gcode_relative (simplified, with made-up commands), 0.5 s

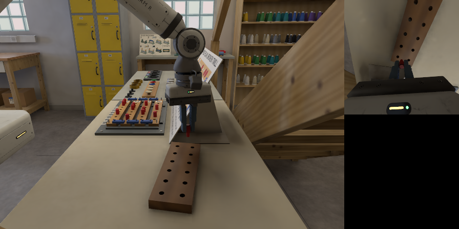R 668 84 90, 1 1 -100, -97 -24 -1, 12. Camera 636 -512 348, -2 94 -35, 100 2 -1

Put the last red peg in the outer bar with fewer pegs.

G91 G1 X-59.9 Y83.5 Z3.2 A-0.3 B-0.2 C-6.7 S0.0
